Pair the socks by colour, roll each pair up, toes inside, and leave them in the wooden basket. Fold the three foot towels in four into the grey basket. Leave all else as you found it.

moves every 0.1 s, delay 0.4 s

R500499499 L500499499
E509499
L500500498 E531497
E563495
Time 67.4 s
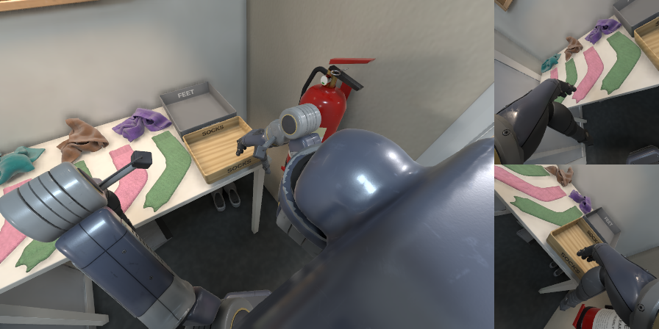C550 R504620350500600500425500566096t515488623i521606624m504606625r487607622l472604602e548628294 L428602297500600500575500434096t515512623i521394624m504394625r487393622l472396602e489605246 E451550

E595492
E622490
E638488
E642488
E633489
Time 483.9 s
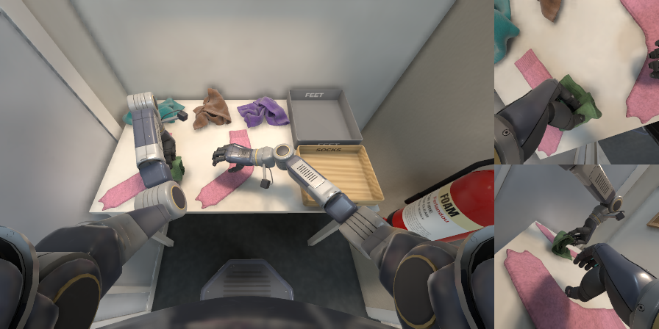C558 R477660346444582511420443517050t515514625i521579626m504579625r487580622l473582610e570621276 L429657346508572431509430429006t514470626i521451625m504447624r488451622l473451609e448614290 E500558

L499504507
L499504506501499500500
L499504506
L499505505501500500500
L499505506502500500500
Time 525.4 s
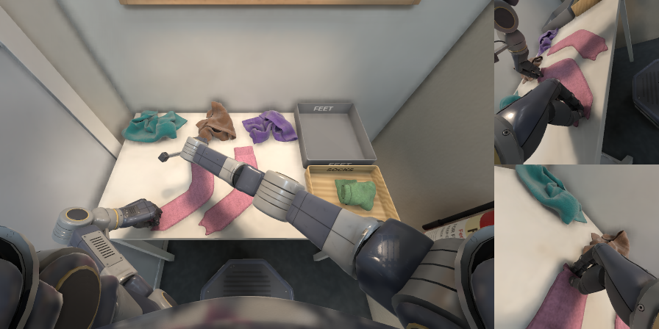C558 R447673364499600503472496596005t515535624i521555626m504555626r487555622l473556610e517602291 L420673296503600502422504437000t515460625i521450625m504449625r487449622l472450610e452631233 E500558

Rt502514495i499490496m500495497 Lt502482493i499510496m500503498
Rt502519494i498488496m501494497
R503502498
Rt502518494
R503500498 L501499499t503485494
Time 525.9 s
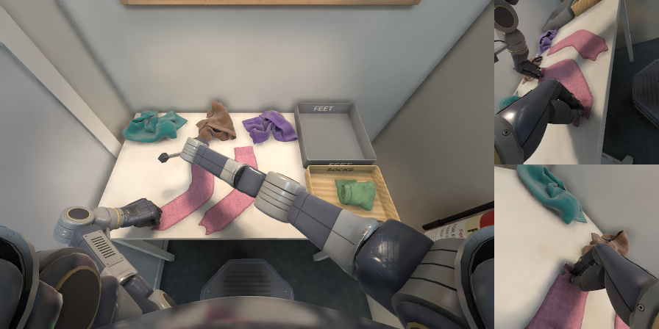C558 R447672364499600503472496596000t514536625i522551626m504550626r487547622l472549609e517603291 L420673297503600502422503437000t514458625i521450625m504451625r487453622l472450610e452631232 E500558

R503498498 L501497499
R502494499501500500500 L501493499
R502490499 L501490498501500499500
R502488498502500501500 L500488498
R501487498e507501503 L500487499501500499500m501503499l500501500
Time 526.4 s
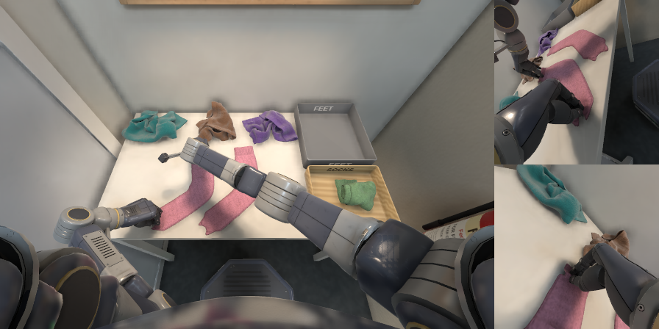C558 R447672363499600503472497596000t514537625i520550625m505550626r487547622l472549609e518603291 L420673297503600502422504437000t514457624i521450625m504451624r487453622l472450610e452631232 E500558

R501487499501500500500e505499504 L501487499
R501488500501500500500 L501489499501499499500t502494498i499503499m501500500r500496500l500497500
R501491499 L501491499
R501492499 L501493499
R501495498 L501495499
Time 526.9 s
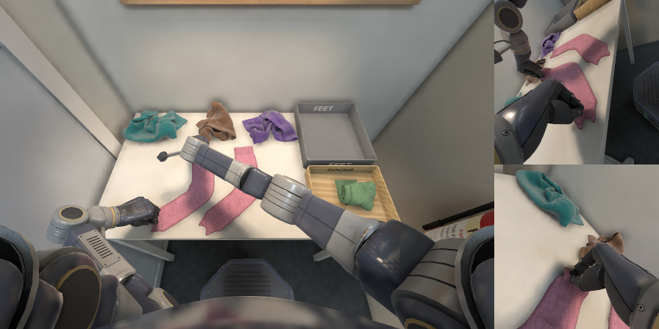C558 R448668363498600505472494596000t514537625i520550625m505550626r487547622l472549609e521605291 L420668296504600503422505437000t514456624i522450626m504451625r487453622l472451610e452631233 E500558

Lt501497499i500502499m499500500
Lt501498499
hold
hold
Lt501496499i500499500
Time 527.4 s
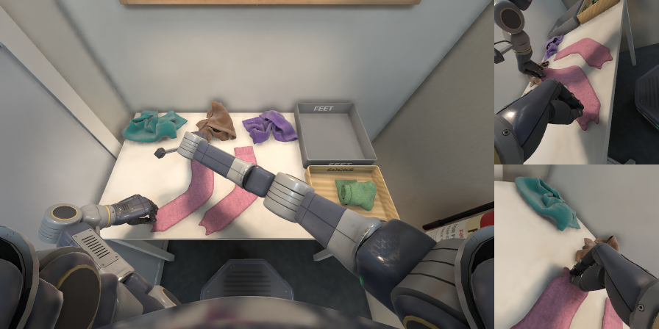C558 R448663363498600506472494596000t514537625i520550625m505550626r487547622l472549609e523605292 L420664296505600504423507437000t514457624i521449626m505450625r487449622l472448610e452631234 E500558

R501499499501500500500
R502499499
hold
hold
Li501498500
hold
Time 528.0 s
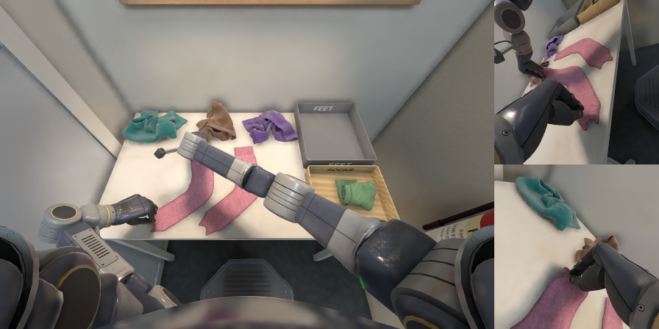C558 R448663363498600506472494596000t514537625i520550625m505550626r487547622l472549609e523605292 L420664296505600504423507437000t514460625i521451625m504450625r487449622l472448610e452631234 E500558

Lt501497498
Lt501497499
hold
Lt501495499
Lt501496499
hold
hold
hold
Lt501497499
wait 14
Lt500497499
hold
hold
Lt501496499
hold
hold
hold
Lt501497499
hold
hold
L501500500i501496501
L502501500t501501499i501494501m500496500r500496500l500496500
L503502501t500511500i502485502m500488501r500489500l499490500
L503503501499501501500t500519500i501480501m500485500r500486500l500482500
L504503501t500518500i500481500m500484500r500484500l499484500
L504502501500500501500t501510500i499487499m500489500r500488500l501489499
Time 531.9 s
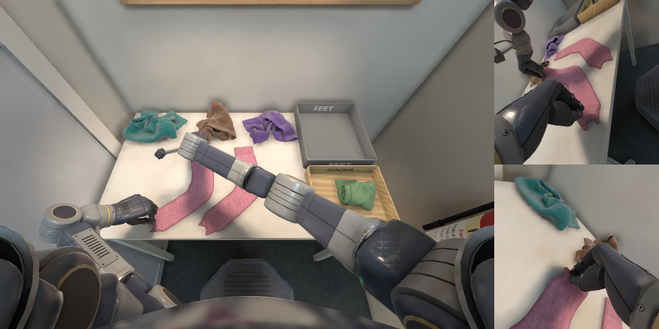C558 R448663363498600507472493596000t514537625i520550625m505550626r487547622l472549609e523606291 L420664296505600504423507437000t513460624i522451625m504450625r487449622l472448610e452631234 E500558

L503502501i499495499l501495499
L503502501499500501500i499499499
L503502501499500501500
L503501501
Lt501499500i499501500
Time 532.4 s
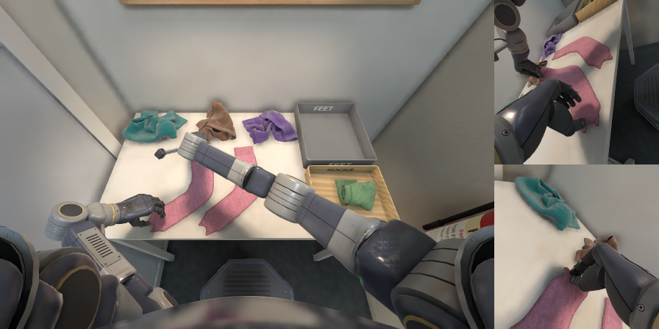C558 R448663363498600507472493596000t514537625i520550625m505550626r487547622l472549609e523606291 L422666297504600503422505437035t514479624i522427626m504430625r487429622l472427609e452631233 E500558

L501500499
hold
hold
L501501499
L501504499
L501507499
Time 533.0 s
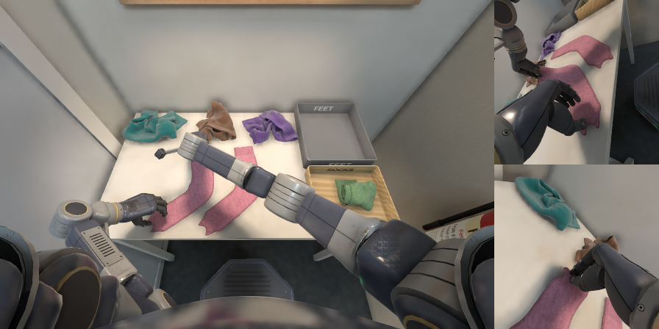C558 R448663363498600507472493596000t514537625i520550625m505550626r487547622l472549609e523606291 L423667298503600502422504437035t515479624i521428626m504429625r487427622l472426609e452631232 E500558

L501509499
L501510499
L501509499
L501507499
L501505499
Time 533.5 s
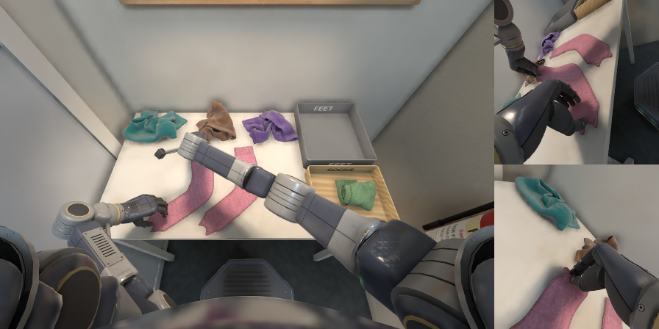C558 R448663363498600507472493596000t514537625i520550625m505550626r487547622l472549609e523606291 L423669298503600502422504437035t515478624i521428626m504429625r487427622l472426609e452631232 E500558

hold
hold
Lt500496500i500505500m501504500r500504500l500505500
L501502500i500506500m500505500r500505500l500506500
L502502500i500506500m500505500r500505500
L502502500t500496500i500506500m500505500r500505500l500505500
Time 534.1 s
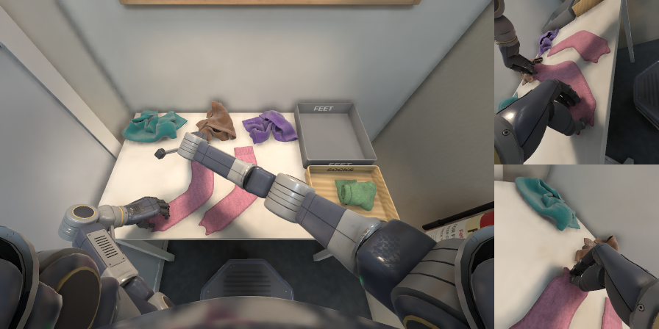C558 R448663363498600507472493596000t514537625i520550625m505550626r487547622l472549609e523606292 L423673298503600502422504437035t515478624i521428626m504429625r487427622l472426609e452631231 E500558

L502502500t500496500i500506500m500505500r500505500l500505500
L503502501t500496500i500507500m500505500r500505500l500505500
Lt500495500i500507499m500505500r500505500l500505500
L502502500t500495500i500507499m500505500r500505500l500504500
L502502500t500495500i500507500m500505500r500505500l500505500
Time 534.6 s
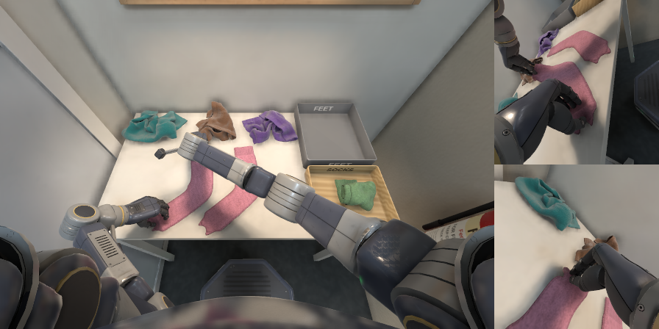C558 R448663363498600507472493596000t514537625i520550625m505550626r487547622l472549609e523606292 L423673299503600502422504437025t515475624i521435626m504435625r487434622l472434609e452631231 E500558

L503502500t500494500m500505500r500505500l500505500
L503502500t500494500i500506500m500505500r500505500l501505500
L502502500t500494500i500507499m500505500r500506500l501505500
L502502500t500494500m500505500r500506500l500505500
Lt500493500m500505500r500506500l500505500
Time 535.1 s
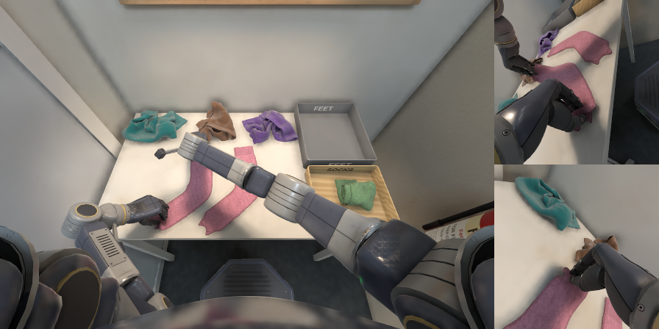C558 R448663363498600507472493596000t514537625i520550625m505550626r487547622l472549609e523606292 L424673300503600502422504437010t515470625i521445626m504444625r487442622l472441609e452631231 E500558

Lt500495499i500501500m500502500r500505500l500504500
Lt501490497i500505498m500502499
Lt501484495i499509497m500503498
Lt502480493i499510496m501504498
hold
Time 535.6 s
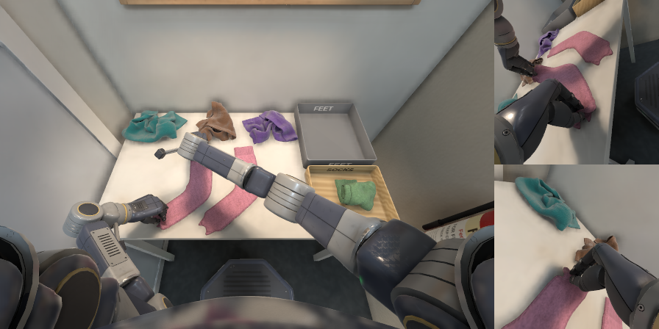C558 R448663363498600507472493596000t514537625i520550625m505550626r487547622l472549609e523606292 L425673300503600502422504437000t515466626i521450625m504451626r487451622l472449609e452631231 E500558

hold
L502500499m500504498
L502497499
L501493499
L500489499501500499500
L500488499
L501487499501500499500
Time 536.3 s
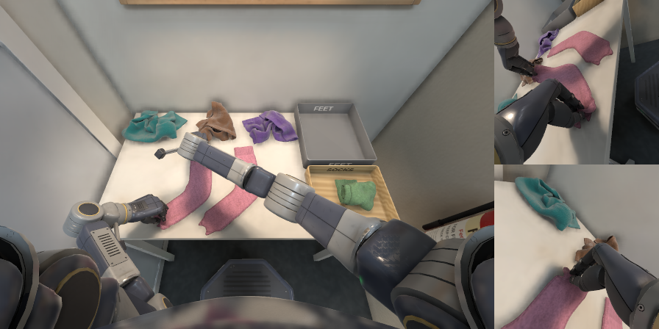C558 R448663363498600507472493596000t514537625i520550625m505550626r487547622l472549609e523606292 L425673300503600502422503437000t515465625i522451625m505451625r487453622l472451609e452631230 E500558

L501487499501500499500
L501489499501500499500
L501491499
L501493499
hold
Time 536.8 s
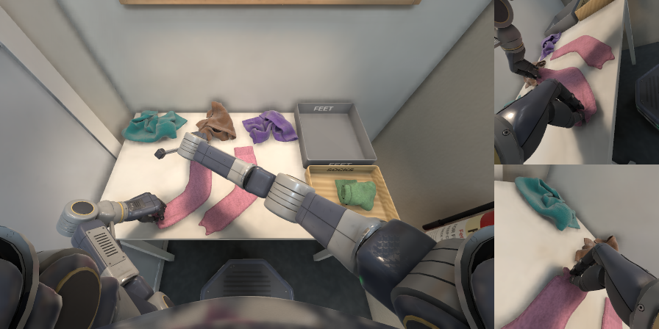C558 R448663363498600507472493596000t514537625i520550625m505550626r487547622l472549609e523606291 L425668300504600503422505437000t515465625i522451625m504451625r487453622l472451609e452631231 E500558

hold
hold
R501493499 L501493499
R502486499 L501487499501499500500
R503480499500501501500 L502480499
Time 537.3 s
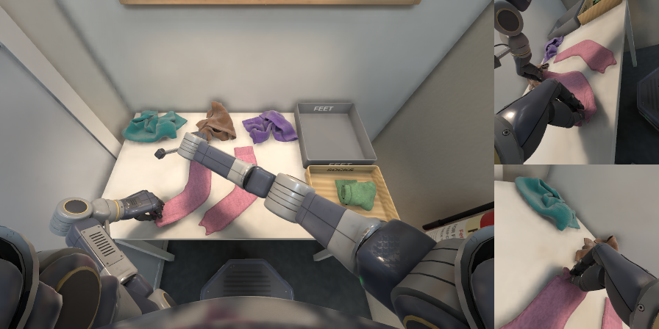C558 R448663363498600507472493596000t514537625i520550625m505550626r487547622l472549609e523606291 L425664300505600504422507437000t515465625i522451625m504451625r487453622l472451609e452631232 E500558

R504475499 L503475499500499499500
R504472499501501500500 L505472499
R506472499 L506473499500499500500
R507475499500501500500 L507475499501499500500
R508479499500502500500 L508479498500499499500
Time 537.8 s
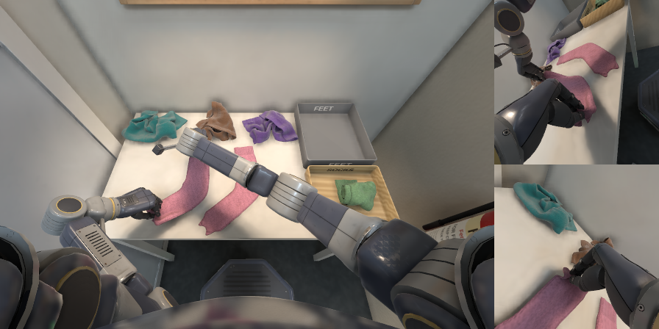C558 R449657363498600507473493596000t514537625i520550625m505550626r487547622l472549609e525606292 L425657300505600505423507437000t515465625i522451625m504451625r487453622l472451609e452631233 E500558

R509484499 L509485499500499499500
R510489499501501500500 L510490500
R511494500500501500500 L512493499500499500500
R514496501500502500500 L514495499
R517496501500502500500 L517497499
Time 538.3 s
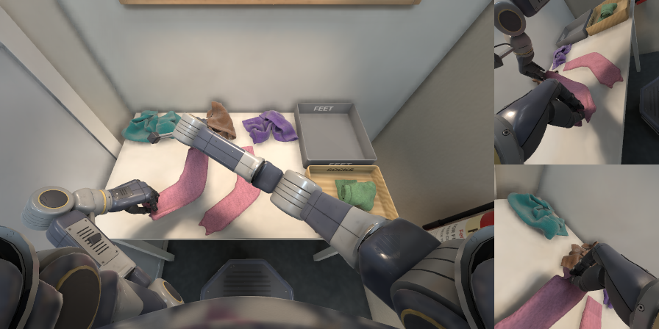C558 R451644363498600508475492597000t514537625i520550625m505550626r487547622l472549609e527606293 L428645300506600505424508435000t515465625i522451625m504451625r487453622l472451609e451631238 E500558

R519497501500502500500 L519497499
R522497503 L522497499500499500500
R525497503500501500500e516505500 L524497499e495496478
R526498503499502500500 L526498499
R527498503 L528498500
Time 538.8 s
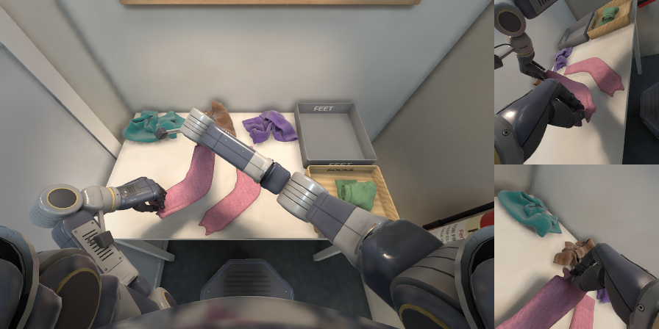C558 R458641363498600508478492597000t514537625i520550625m505550626r487547622l472549609e531608293 L435641300506600505425508434000t515465625i522451625m504451625r487453622l472451609e451631233 E500558

R528498503500502500500 L529498500500499500500
R529498504500502500500 L529498500
R530498504 L529498499
R530498503500502500500 L529498499
R529499502 L529498499500499500500
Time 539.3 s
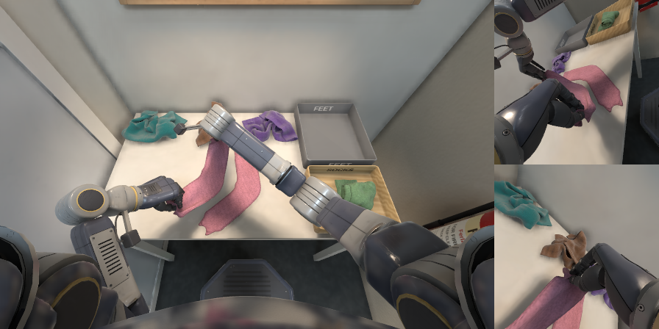C558 R471640366498600507481492598000t514537625i520550625m505550626r487547622l472549609e540612292 L448640300506600505426508433000t515465625i522451625m504451625r487453622l472451609e449629222 E500558

R528499502500502499500 L528499499
R527499501 L527500499
R526499499499502500500 L526500499
R526500497 L526500497
R526502495500500500500 L527501495
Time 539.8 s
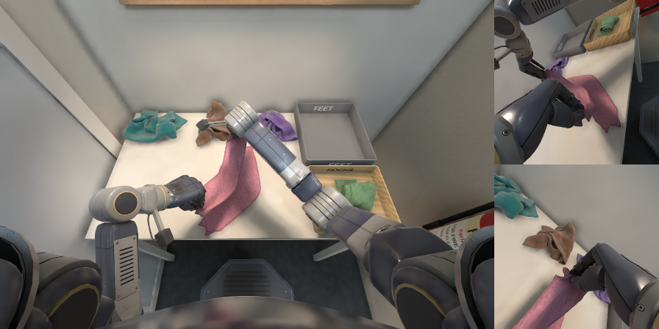C558 R488639368499600507484492598000t514537625i520550625m505550626r487547622l472549609e547616288 L465640300506600504427507432000t515465625i522451625m504451625r487453622l472451609e444627216 E500558

R525504494 L525504493
R523505494 L522506493
R516508495e509505490 L516508495
R509511497 L510511497
R505512498 L504512498
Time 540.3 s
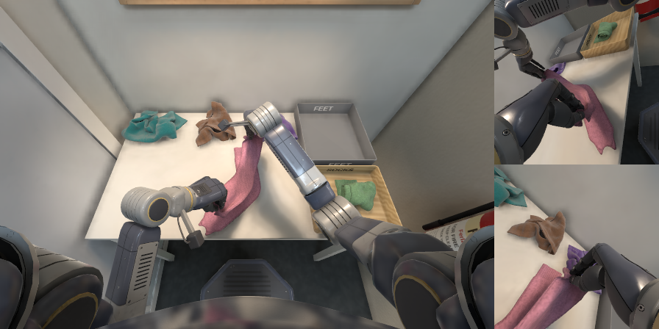C558 R503640367499600507486493599000t514537625i520550625m505550626r487547622l472549609e554620283 L480640299506600505427507432000t515465625i522451625m504451625r487453622l472451609e440627216 E500558

R502511498 L501512498
R501507498 L501507498
R500502499
L500500499
hold
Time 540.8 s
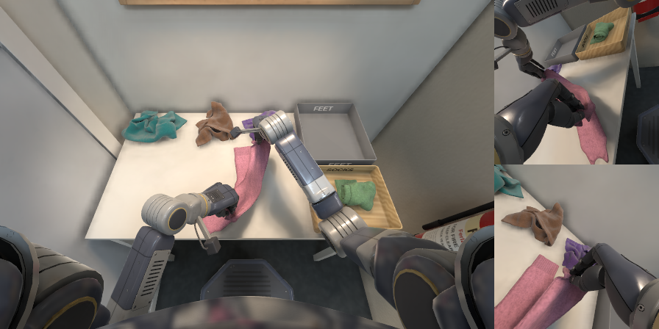C558 R509645366499600507486493599000t514537625i520550625m505550626r487547622l472549609e557623277 L486646298506600505427507432000t515465625i522451625m504451625r487453622l472451609e437625213 E500558

L500499499500499501500
L500499499
hold
hold
hold
R498501500 L498502499
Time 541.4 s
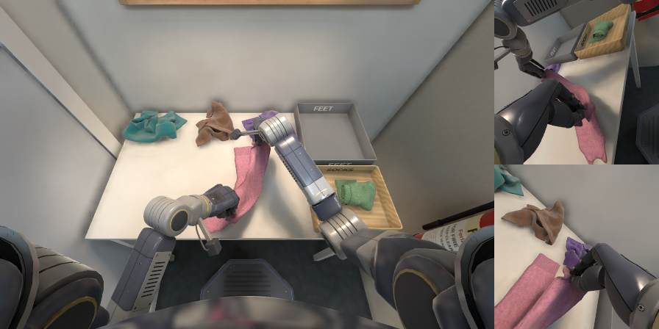C558 R509647366499600507486493599000t514537625i520550625m505550626r487547622l472549609e557624276 L486647298505600505427507432000t515465625i522451625m504451625r487453622l472451609e436625212 E500558

R497504500 L497504500
R495507499 L496507500
R494509499 L495508499
R493509500 L493510499
R494510500 L493511500
R494511500 L493511500
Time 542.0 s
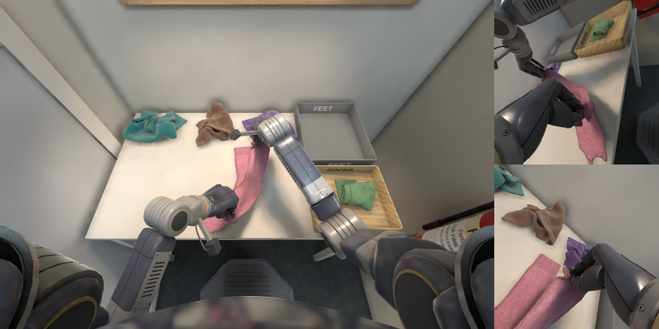C558 R509648366499600507486493599000t514537625i520550625m505550626r487547622l472549609e557624276 L485648298505600505427507432000t515465625i522451625m504451625r487453622l472451609e436625212 E500558

R493511500 L493511501
R493510500 L493511501
R494510501 L494511501
R494511501 L494511501
R494511501 L494510500
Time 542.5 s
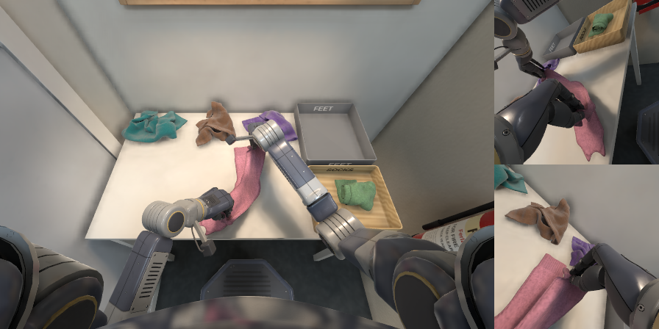C558 R505653366499600507486493599000t514537625i520550625m505550626r487547622l472549609e556624276 L482654298505600505427507432000t515465625i522451625m504451625r487453622l472451609e436623209 E500558

R493510501 L493511500
R493510501 L493511501
R494511500 L493511501
R494510500 L494510501
R494510501 L494510500
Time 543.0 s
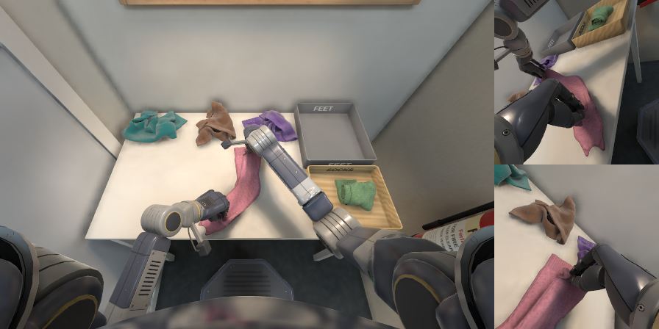C558 R501660367499600507486493599000t514537625i520550625m505550626r487547622l472549609e554624277 L478661299505600505427507432000t515465625i522451625m504451625r487453622l472451609e436622207 E500558

R495509501 L495509500
R497507500 L497508500
R498505500 L498506500
hold
hold
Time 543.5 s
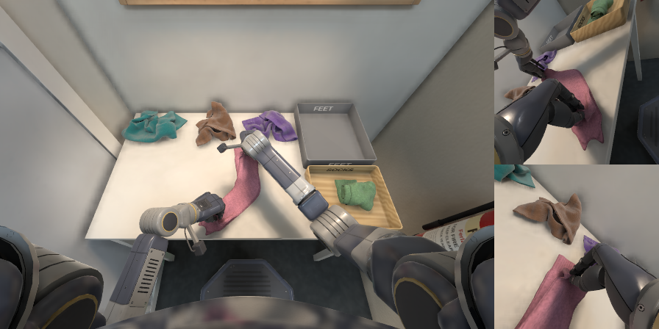C558 R497666368499600507486493599000t514537625i520550625m505550626r487547622l472549609e552623278 L474667300505600505427507432000t515465625i522451625m504451625r487453622l472451609e437622207 E500558

R500499499
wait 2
R499500499i500490496m500495497 L501497501498501502500
R498500500t502509496i501498499m499503499r499508501l498507502 L502495502496501505500
R497500501t501493499i501513502m499514500r499519501l498516502 L503493503494501507500
R496500501t501482499i500524501m500526501r498527500l500527500 L504492504492501509500
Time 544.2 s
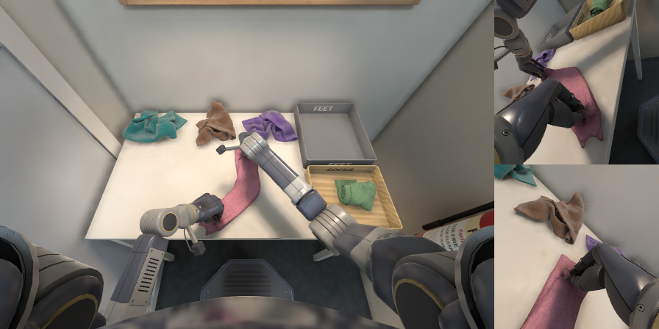C558 R496668368499600507486493599000t514537625i520550625m505550626r487547622l472549609e552623278 L473669300505600505427507432000t515465625i522451625m504451625r487453622l472451609e437622206 E500558

R496500501t501479500i499526500m500519500r500519500 L505493505490501511500
R497500501t500486500m500513499r502509499 L506494506489500511500
R498499502i500508498m500505499r502505499l501505499 L507496507490500511500
R499499503t500499500 L508498508490500512500
R499498504 L510500508490500512500
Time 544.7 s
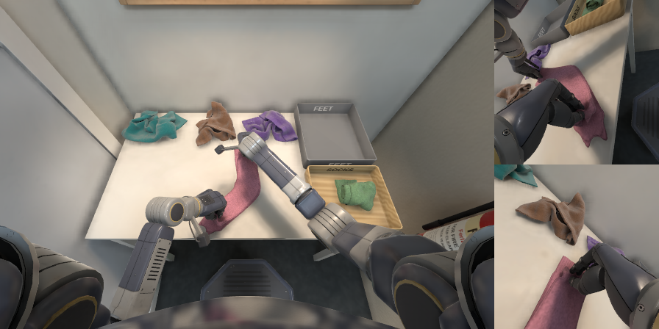C558 R495669369499600507486493599016t515530624i521560628m504564626r486565623l470565611e551622279 L474666302495600496426493433000t515465625i522451625m504451625r487453622l472451609e438626215 E500558

R499498504 L511500509490500511500
R499498504 L512501509490500511500
R500498503 L512501509490500511500
R500497503 L511501508492501509500
R500496503 L509503507494500507500
